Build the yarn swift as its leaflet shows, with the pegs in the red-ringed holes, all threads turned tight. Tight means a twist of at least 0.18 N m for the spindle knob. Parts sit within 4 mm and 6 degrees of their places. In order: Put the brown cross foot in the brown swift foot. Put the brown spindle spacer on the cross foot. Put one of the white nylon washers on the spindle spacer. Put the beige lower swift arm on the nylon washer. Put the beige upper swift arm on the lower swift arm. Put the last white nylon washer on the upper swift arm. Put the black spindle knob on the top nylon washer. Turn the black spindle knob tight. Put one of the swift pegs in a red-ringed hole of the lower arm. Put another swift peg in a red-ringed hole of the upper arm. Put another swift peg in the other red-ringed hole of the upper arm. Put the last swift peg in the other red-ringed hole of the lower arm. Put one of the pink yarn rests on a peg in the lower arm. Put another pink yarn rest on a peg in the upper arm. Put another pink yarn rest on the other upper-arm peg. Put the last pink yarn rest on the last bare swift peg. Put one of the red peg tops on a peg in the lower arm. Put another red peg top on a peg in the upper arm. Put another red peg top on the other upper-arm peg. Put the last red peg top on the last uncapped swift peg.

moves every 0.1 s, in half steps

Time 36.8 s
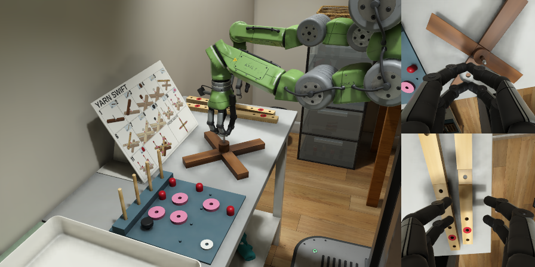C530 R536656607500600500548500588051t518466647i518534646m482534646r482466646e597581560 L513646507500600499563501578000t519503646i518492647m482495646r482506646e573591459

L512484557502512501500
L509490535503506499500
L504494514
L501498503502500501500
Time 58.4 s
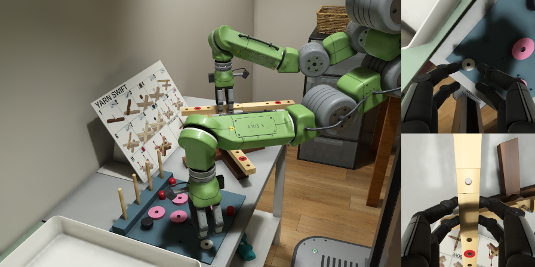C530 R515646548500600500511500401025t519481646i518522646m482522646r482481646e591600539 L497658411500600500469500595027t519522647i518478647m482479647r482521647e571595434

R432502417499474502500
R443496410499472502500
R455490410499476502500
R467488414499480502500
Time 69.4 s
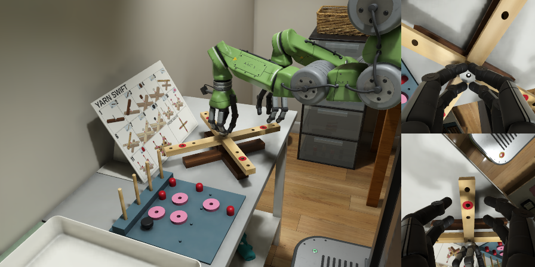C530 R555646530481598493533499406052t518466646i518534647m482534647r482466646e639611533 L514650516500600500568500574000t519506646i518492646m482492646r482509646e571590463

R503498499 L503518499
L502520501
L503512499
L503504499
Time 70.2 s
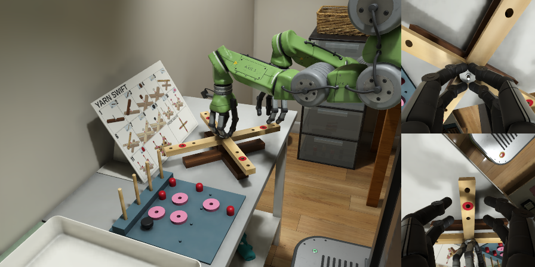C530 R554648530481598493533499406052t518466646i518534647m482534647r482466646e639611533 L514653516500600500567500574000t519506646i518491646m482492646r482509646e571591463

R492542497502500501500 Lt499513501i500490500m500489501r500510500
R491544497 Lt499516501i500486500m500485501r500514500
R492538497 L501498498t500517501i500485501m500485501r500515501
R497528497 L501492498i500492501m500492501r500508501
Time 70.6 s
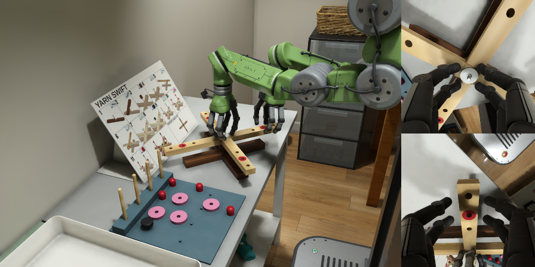C530 R552657530481598494533500406052t518466646i518534647m482534647r482466646e639613533 L514653516500600500567500574028t518523647i518479646m482479646r482522646e571591463

R501516498 L497482490t500503500
L490472480500502500500t500499500m500499500
R501498498 L475468457500512500500
L457470434500522500500
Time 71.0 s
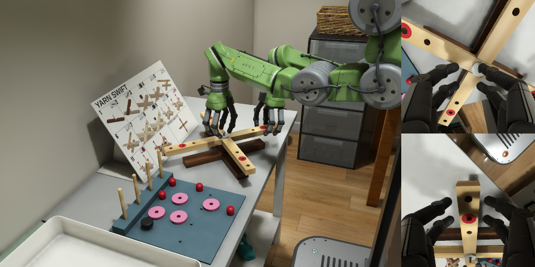C530 R552658530481598494533500406052t518466646i518534647m482534647r482466646e639614533 L510648509500600500572500570031t519524646i518477647m482477647r482523647e571590462

L449474416500528500500
Re500498500 L445474409500532500500e481504476
L443476408498536499500
L441480409498536499500
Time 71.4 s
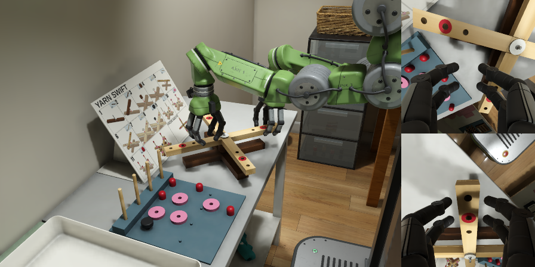C530 R552658529481598494533500406052t518466646i518534647m482534647r482466646e639614533 L500643493500600500585500553030t519523646i518477647m482477647r482523647e567590456

L443484408500534500500
L443488408499536502500
L443494408499536502500
L441500407497536501500
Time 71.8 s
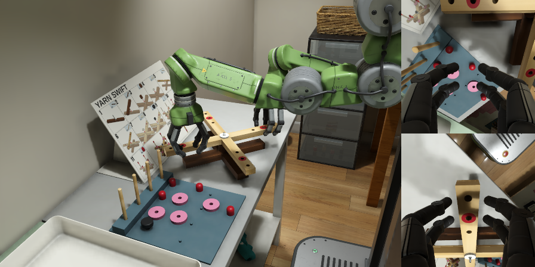C530 R552658529481598494533500406052t518466646i518534647m482534647r482466646e639614533 L485641471501600501597499526030t519523646i518477647m482477647r482523647e560589451

L441506407497536501500
L443510408499534502500
L443514408499534502500
L443518408499536502500
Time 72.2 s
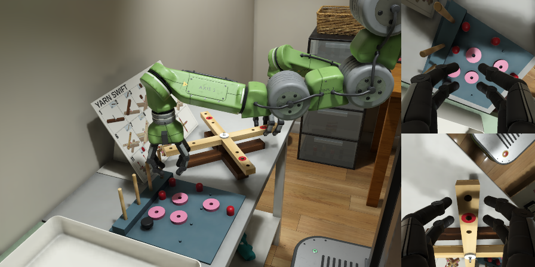C530 R552658529481598494533500406052t518466646i518534647m482534647r482466646e639614533 L472644451501600500600499501030t519523646i518477647m482477647r482523647e550589446

L445524411499536502500
L445530415499536502500
L453534424499530502500
L462536438499524502500
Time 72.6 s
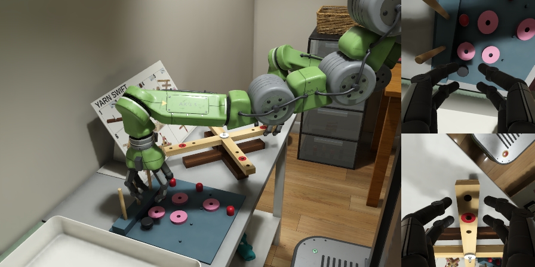C530 R552658529481598494533500406052t518466646i518534647m482534647r482466646e639614533 L462650435501600501598499479030t519523646i518477647m482477647r482523647e539588438

L476534460499514504500
L488528481497506503500
hold
L501502503
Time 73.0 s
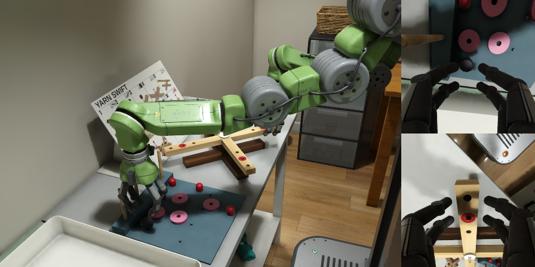C530 R552658529481598494533500406052t518466646i518534647m482534647r482466646e639614533 L458656429501600500596499472030t519523646i518477647m482477647r482523647e535588436

hold
hold
hold
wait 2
L503496503
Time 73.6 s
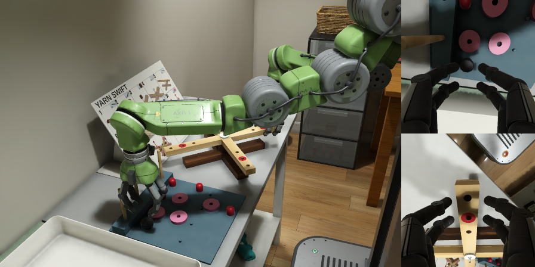C530 R552658529481598494533500406052t518466646i518534647m482534647r482466646e639614533 L458656429500600500596500473030t519523646i518477647m482477647r482523647e535588436

hold
hold
hold
L502512501
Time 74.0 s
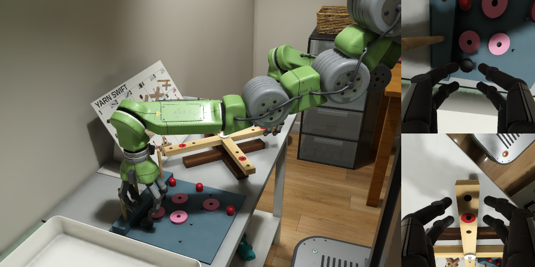C530 R552658529481598494533500406052t518466646i518534647m482534647r482466646e639614533 L458656429500600499596500473030t519523646i518477647m482477647r482523647e535588436

L502526501
L502534501502502501500
L502538501
L503538499
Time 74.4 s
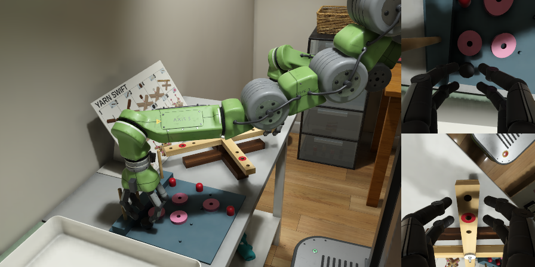C530 R552658529481598494533500406052t518466646i518534647m482534647r482466646e639614533 L458662429500600500596500472030t519523646i518477647m482477647r482523647e535590436

L503534499
L502530501
L502522501
L504512501
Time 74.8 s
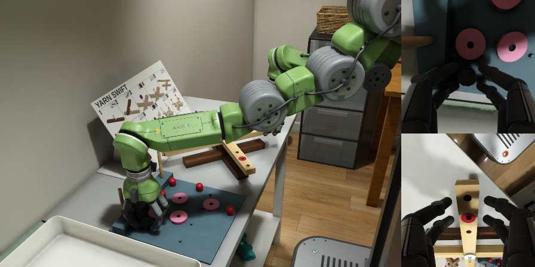C530 R552658529481598494533500406052t518466646i518534647m482534647r482466646e639614533 L458670429500600500596500472030t519523646i518477647m482477647r482523647e533591436

hold
L502500501
hold
Li500498500
Rt500502500i500497500m500497500r500502500 Lt500498500i500502500m500503500r500496500
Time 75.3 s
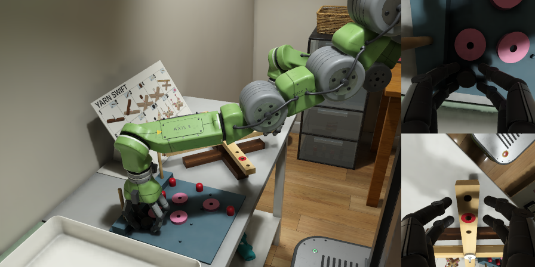C530 R552658529481598494533500406052t518466646i518534647m482534647r482466646e639614533 L458670429500600501596500472029t519523646i518479646m482477647r482523647e534591436

Rt500508500i500492500m500492500r500508500 Lt500495500i500505500m500505500r500494500
Rt500511500i500488500m500488500r500512500
Rt500511500i500488500m500488500r500512500 Lt500495500i500505500m500505500r500494500
Rt500511500i500488500m500488500r500512500 Lt500495500i500505500m500505500r500494500
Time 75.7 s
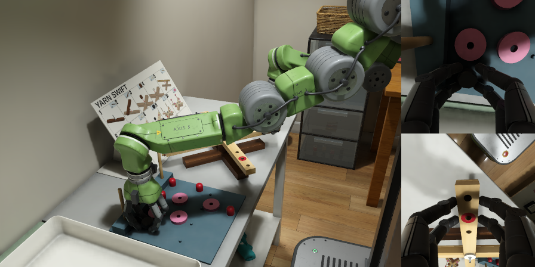C530 R552658529481598494533500406030t518477646i518523647m482523647r482477647e639614533 L458670429500600501596500472018t519518646i518484647m482482647r482517647e534591436

Rt500502499i500497499m500497499r500503499 Lt500495500i500505500m500505500r500494500
Rt500506497i500490496m500490496r500509496 Lt500495500i500505500m500505500r500494499
Rt500511495i500483492m500482492r500516493 Lt500495500i500499500m500501500r500499499
Rt500513496i500481493m500481493r500519493 Lt500497499i500506498m500506498r500493497
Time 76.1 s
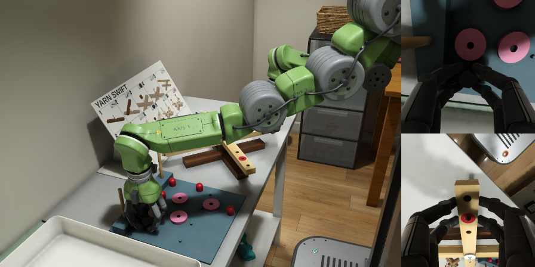C530 R552658529481598494533500406027t518478646i518521646m482521646r482478646e639614533 L458670429500600500596500472012t519513647i518485647m482484647r482514647e534591436

Lt500493496i500514494m500513494r500485494
Rt500512496i500483494 Lt500489494i500522490m500521491r500479491
Lt500488494m500520491r500479491
L504494501m500518492
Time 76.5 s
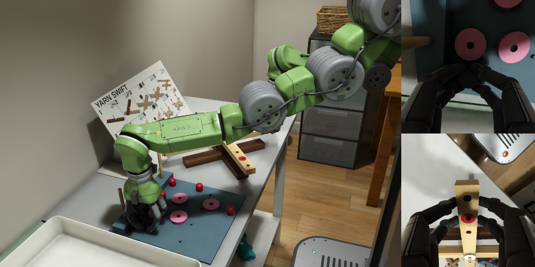C530 R552658529481598494533500406027t518479646i518521646m482521646r482479646e639614533 L458670429500600500596500472005t520510645i518489646m482488646r482513647e534591436

Re498510499 L511482506500498500500e500498500
L520470516500496500500i500517492
L542470532500486500500
L559472542498474499500
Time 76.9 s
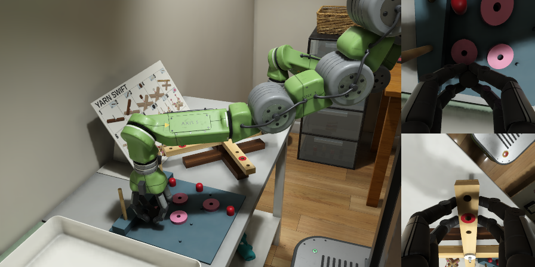C530 R552658529481598494533500406027t518479646i518521646m482521646r482479646e639615533 L464665434500600500598500479002t520508644i518490645m482489645r482513647e539593437

L568478547500464500500
L566480549500462500500
L565482550501460498500
L562482552501460498500
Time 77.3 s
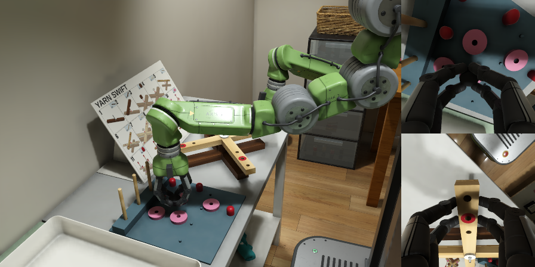C530 R552658529481598494533500406027t518479646i518521646m482521646r482479646e639615533 L477661444499600500600501507001t521508644i518490645m482490645r482513647e554597442

L560484553501460498500
L556482558501460498500
L552482563501460498500
L546482567501460498500
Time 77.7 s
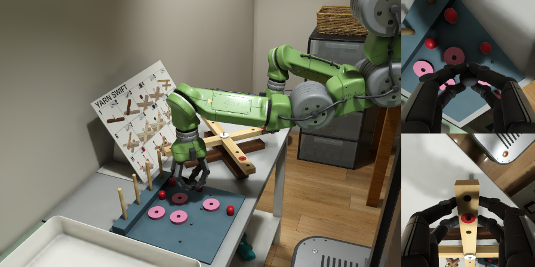C530 R552658529481598494533500406027t518479646i518521646m482521646r482479646e639615533 L489657456500600500593500536001t521508644i518491645m482490645r482513647e564597445

L541482570501460498500
L534482571500462500500
L529484574500462500500
L524482576503460499500
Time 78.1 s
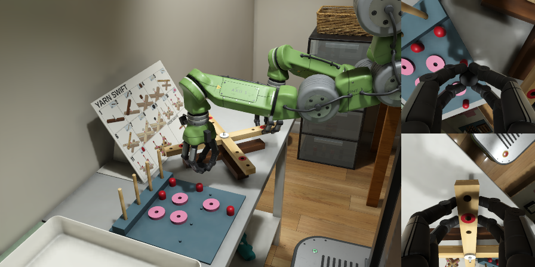C530 R552658529481598494533500406027t518479646i518521646m482521646r482479646e639615533 L495654469500600499582501558001t521508644i518491645m482490645r482513647e569594449

L522482576503460499500
L520482575502460501500
L523482574500460500500
L527480575500462500500
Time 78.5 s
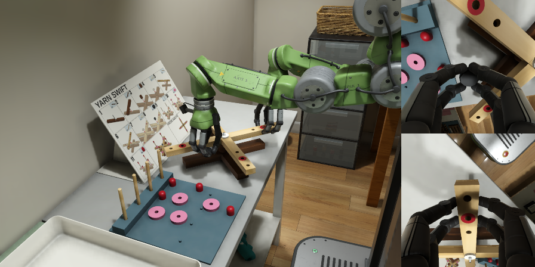C530 R552658529481598494533500406027t518479646i518521646m482521646r482479646e639615533 L500650488500600499559501581001t521508644i518491645m482490645r482513647e569590453

L529480574502462501500
L532482571503460499500
L535482570501460498500
L537480570500462500500
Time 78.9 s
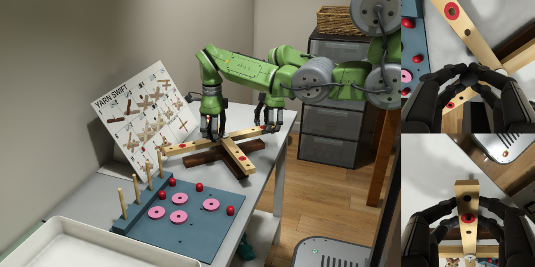C530 R552658529481598494533500406027t518479646i518521646m482521646r482479646e639615533 L506647501500600499536500593001t521508644i518491645m482490645r482513647e570586458

L537480568502464501500
L538484562502468501500
L531486549500480500500
L522490533501490498500
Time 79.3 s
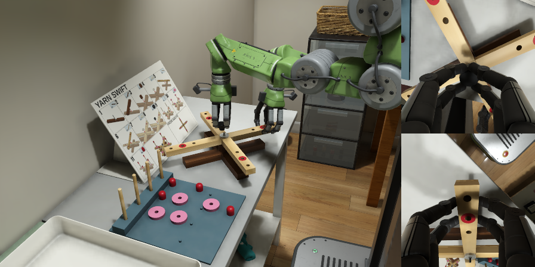C530 R552658529481598494533500406027t518479646i518521646m482521646r482479646e639615533 L513643515500600499515501599001t521508644i518491645m482490645r482513647e571582463

L512494515
L505496504
hold
hold
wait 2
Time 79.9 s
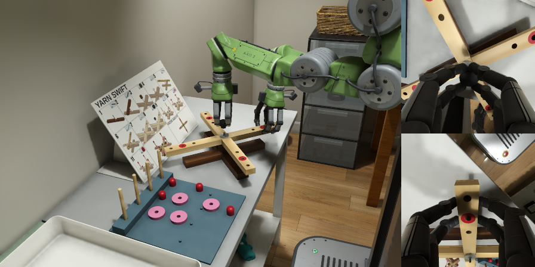C530 R552658529481598494533500406027t518479646i518521646m482521646r482479646e639615533 L514643517500600500514500599001t521508644i518491645m482490645r482513647e571582464

L501500498
hold
hold
hold
L503508497
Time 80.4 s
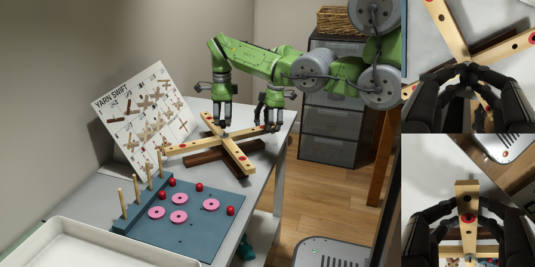C530 R552658529481598494533500406027t518479646i518521646m482521646r482479646e639615533 L514643516500600500514500599001t521508644i518491645m482490645r482513647e570582464

L506518496
L506520496
L503516497
L503514499
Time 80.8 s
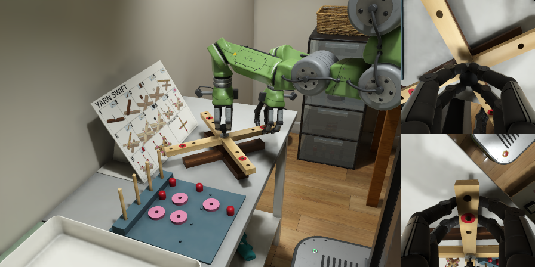C530 R552658529481598494533500406027t518479646i518521646m482521646r482479646e639615533 L515647516501600500514500599001t521508644i518491645m482490645r482513647e571583464

L502512501
L502510501
L503510499
hold
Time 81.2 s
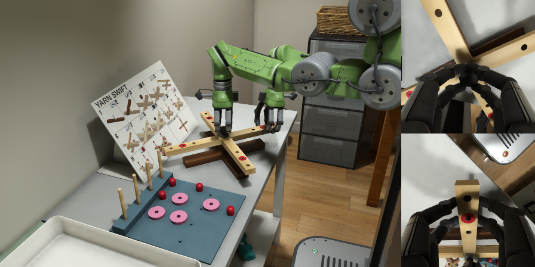C530 R552658529481598494533500406027t518479646i518521646m482521646r482479646e639615533 L515649516501600500514500599001t521508644i518490645m482489645r482513647e571584464

L502506501
hold
L502506501499500502500
hold
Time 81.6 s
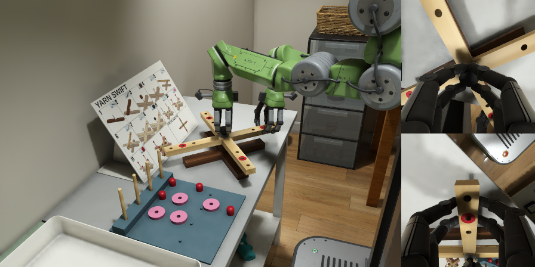C530 R552658529481598494533500406027t518479646i518521646m482521646r482479646e639615533 L514649516500600500514500599001t521507644i518490645m482489645r482513647e571584464

hold
L503490499
L503474499
L502464501
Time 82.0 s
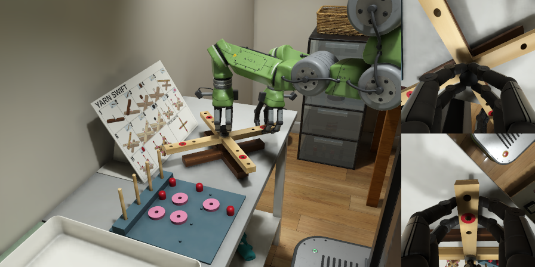C530 R552658530481598494533500406027t518478646i518521646m482521646r482479646e639615533 L515648516501600500514500599001t521508644i518490645m482489645r482513647e571584463

Rt500513495 L502462501e500492500
L503474499e499498502
Le497502501
hold
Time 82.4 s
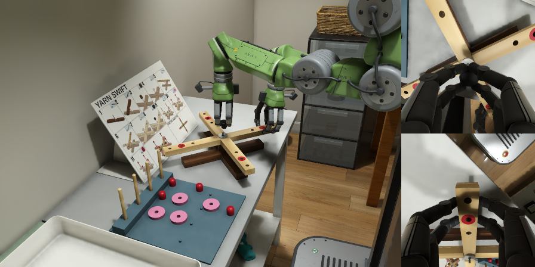C530 R552658529481598494533500406026t518479646i518521646m482521646r482479646e639615533 L515643516500600500514500599001t521508644i518490645m482490645r482513647e571583463

hold
hold
hold
hold
L498508495
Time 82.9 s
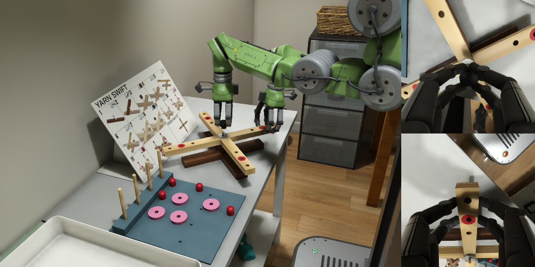C530 R552658530481598494533500406026t518479646i518521646m482521646r482479646e639615533 L515643516500600500514500599001t521508644i518490645m482490645r482513647e571583464

L494518494
L496520494
L499516497
L501512498
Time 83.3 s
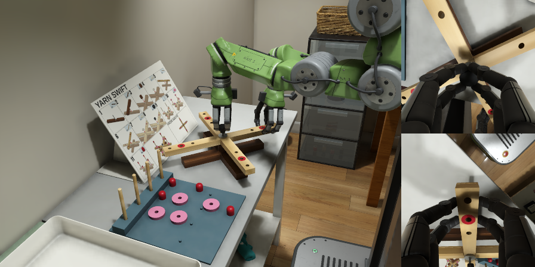C530 R552658529481598494533500406026t518479646i518521646m482521646r482479646e639615533 L513647515500600500514500599001t521508644i518490645m482490645r482513647e571584463

L501512498
L503516499
L503520499
hold
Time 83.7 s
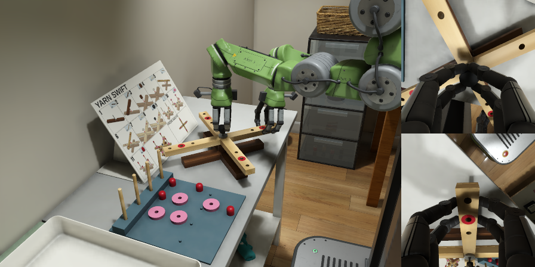C530 R553658529481598494533500406026t518479646i518521646m482521646r482479646e639615533 L513647515499600500514500599001t521507643i518491645m482490645r482513647e570585464

hold
L503504497
L503488497
L501478498
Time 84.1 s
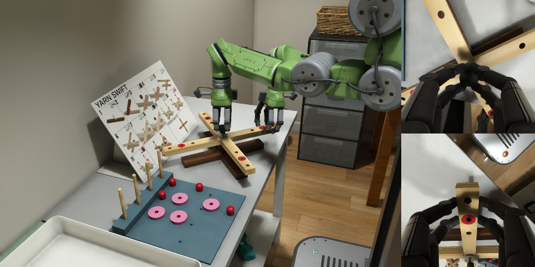C530 R552658529481598494533500406026t518479646i518521646m482521646r482479646e639615533 L513647515500600500514500599001t521508644i518491645m482490645r482513647e571584463

L501470498
L503480499
hold
L503498499
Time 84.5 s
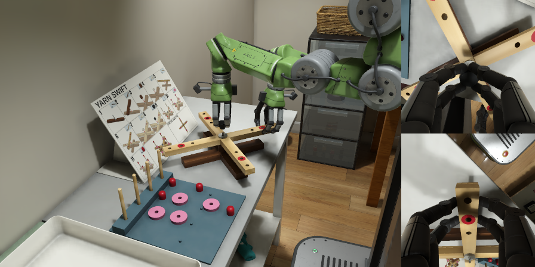C530 R552658529481598494533500406026t518479646i518521646m482521646r482479646e639615533 L513643515500600500514500599001t521508644i518491645m482490645r482513647e571582463

hold
L502500501
L503510503
L504518506
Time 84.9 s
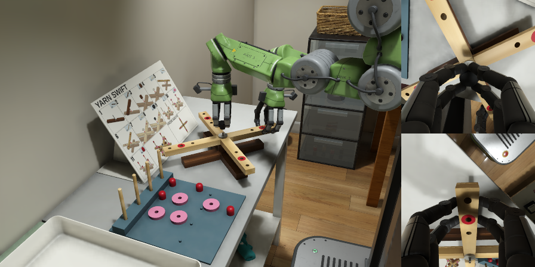C530 R552658530481598494533500406026t518479646i518521646m482521646r482479646e639615533 L513644515500600500514500599001t521508644i518491645m482490645r482513647e571583464

L503518503
L502514501
L500512500
L503512499
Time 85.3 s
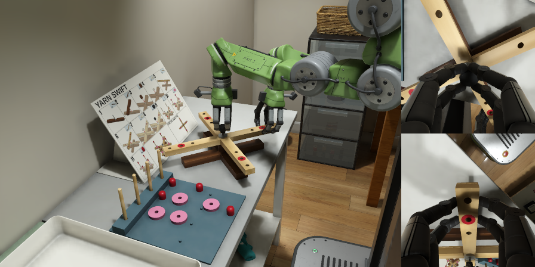C530 R552658530481598494533500406026t518479646i518521646m482521646r482479646e639615533 L514647516500600500514500599001t521508644i518491645m482490645r482513647e570584464

Ri499484495 L503514499
L502516501
L500506500
hold
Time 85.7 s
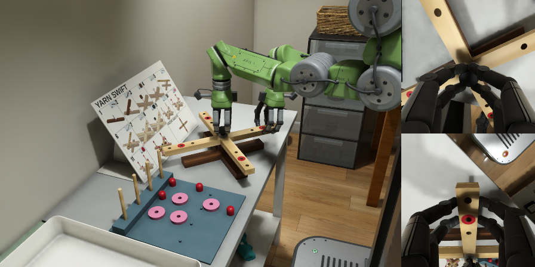C530 R552658529481598494533500406027t518479646i518522646m482521646r482479646e639615533 L514649516500600500514500599001t521507644i518490645m482489645r482512646e570585464

hold
L502490501
L502474501
L502464501
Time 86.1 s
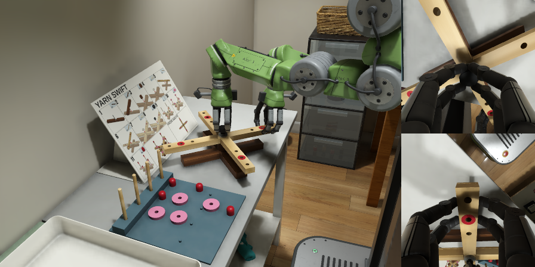C530 R552658530481598494533500406027t518479646i518522646m482521646r482479646e639615533 L514647516501600500514500599001t521507644i518490645m482489645r482513647e570584464

L502462501
L503472499
Ri499482494m499482493
hold
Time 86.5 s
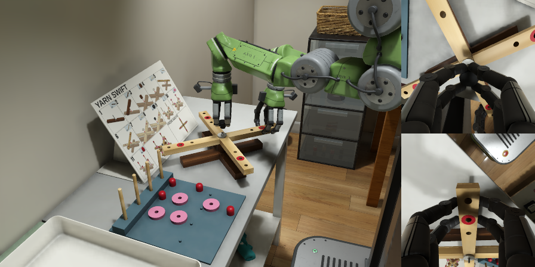C530 R552658529481598494533500405027t518479646i518522646m482521646r482479646e639615533 L514643516500600500514500599001t521507644i518490645m482490645r482513647e571582464

hold
hold
hold
L503508499
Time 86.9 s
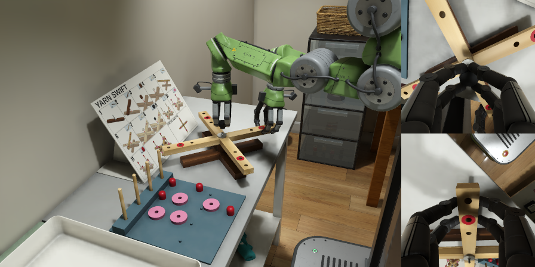C530 R552658529481598494533500406027t518479646i518522646m482521646r482479646e639615533 L513643516500600500514500599001t521507644i518490645m482490645r482513647e571582464

L503518499
L500520500
L500516500
L503516499
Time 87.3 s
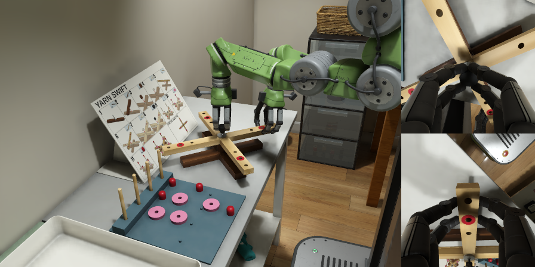C530 R552658529481598494533500405027t518479646i518522646m482521646r482479646e639615533 L513647516500600500514500599001t521507644i518490645m482490645r482513647e570584464

L503514499
L503508499
L503502499
hold
hold
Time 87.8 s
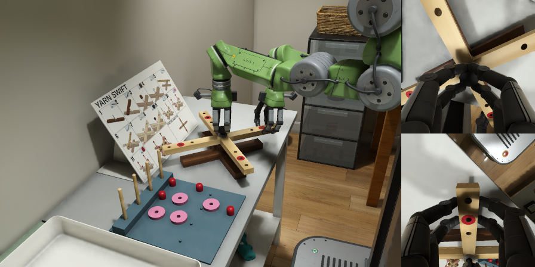C530 R552658529481598494533500405027t518479646i518522646m482521646r482479646e639615533 L513649516500600500514500599001t521507644i518490645m482490645r482513647e570584464

Re500498500 L503500499500522500500e500512500
L503500499500548500500
L502500501500576500500
L502500501500596500500
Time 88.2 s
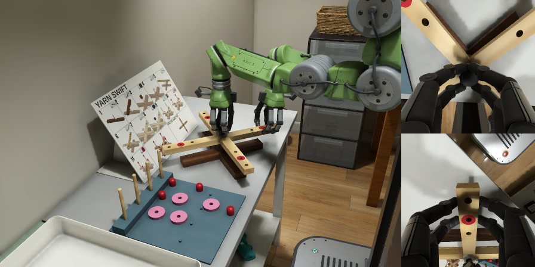C530 R552658529481598494533500406027t518479646i518522646m482521646r482479646e639615533 L513649516500600500544500590001t521507644i518490645m482490645r482513647e570587464

L502500501500604500500
L502500501502606501500
L502500501502608501500
L502500501502606501500
